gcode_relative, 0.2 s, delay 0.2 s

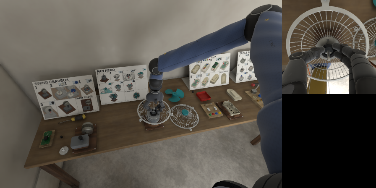R 700 -249 136, 1 -2 -100, -13 -99 2, 26, tips 0 -25 174, 15 19 176, -15 27 177. Base. Camera 137 -26 890, 69 -16 -71, -23 -97 0

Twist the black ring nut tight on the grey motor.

G91 G1 X0.0 Y0.0 Z0.0 A0.0 B0.0 C0.0 S68.3
M100 (thumb) 0.0 -4.8 0.8
M100 (index) 0.0 5.6 0.3
M100 (middle) 0.0 4.6 0.4
